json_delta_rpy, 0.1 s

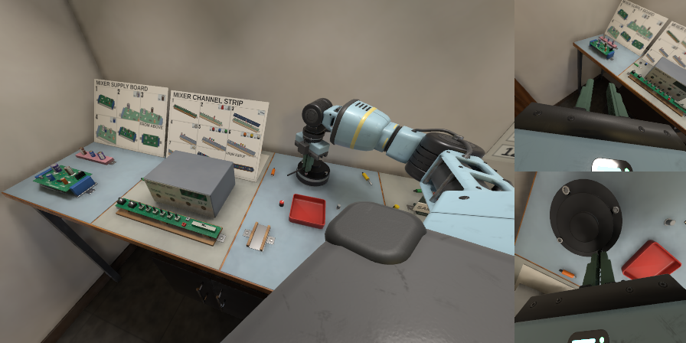R 470 -557 82, 0 -1 -100, -99 14 0, 4. L 551 350 263, 85 -34 -41, -37 -93 0, 25. Base. Head -40 40. Camera 154 -55 534, 59 -49 -64, -64 -76 0

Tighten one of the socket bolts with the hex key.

{"right": {"position": {"x": 0.4, "y": -0.1, "z": 0.0}, "rotation": {"roll": -0.1, "pitch": -0.1, "yaw": -11.8}, "grip": 0.00}}
